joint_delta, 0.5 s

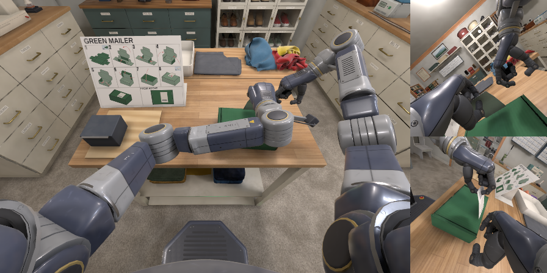R joints 33 80 -42 30 81 -112 -82, 569 -316 120, -17 2 -98, 10 99 0, 19, tips 17 23 106, 17 71 107, 6 44 74, -10 40 66, -21 39 60. L joints -22 67 -67 76 -11 -90 75, 540 -195 162, 57 -3 -82, -82 7 -58, 0, tips 18 -38 107, 20 -49 107, 6 -45 63, -10 -42 56, -22 -41 51. Torso joints 511. Base. Head 0 54. Camera 108 -2 542, 58 0 -81, 0 -100 0

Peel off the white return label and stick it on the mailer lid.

R501472506559501509545499t500501500i500500500m500500500l500500500 L500454462539467468541501t503478484i504518484m500500500r499500501l500500500 B500500500 E499500
